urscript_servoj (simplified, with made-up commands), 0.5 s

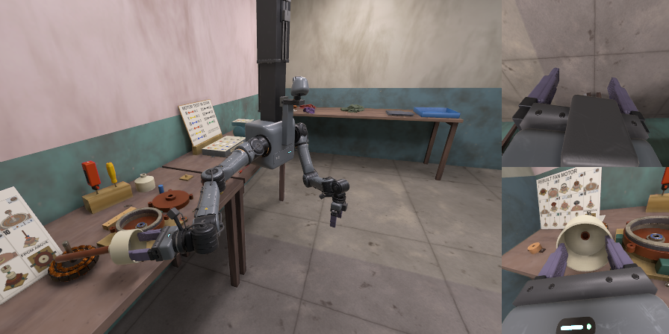R joints 37 81 -38 44 19 -101 -102, 192 -963 910, -77 -62 -11, -63 78 0, 71. L joints 24 -10 -41 89 21 -115 25, 462 -44 604, 0 0 -100, 7 -100 0, 94. Torso joints 144. Base. Camera 810 -1155 1374, -60 70 -38, 77 64 -3
right: servoj([0.6388, 1.4224, -0.6583, 0.7761, 0.3252, -1.7595, -1.7803])
right: rq_move(63)
left: servoj([0.4266, -0.1673, -0.7118, 1.5522, 0.3726, -2.0060, 0.4423])
left: rq_move(0)
set_torso([0.144])
set_base([0.000, 0.000, 0.0000])

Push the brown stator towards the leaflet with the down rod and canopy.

right: servoj([0.2923, 1.4742, -0.3045, 0.8409, 0.6587, -1.6267, -2.1507])
right: rq_move(0)
left: servoj([0.4270, -0.1681, -0.7118, 1.5511, 0.3727, -2.0053, 0.4425])
set_base([0.000, 0.000, 0.0002])
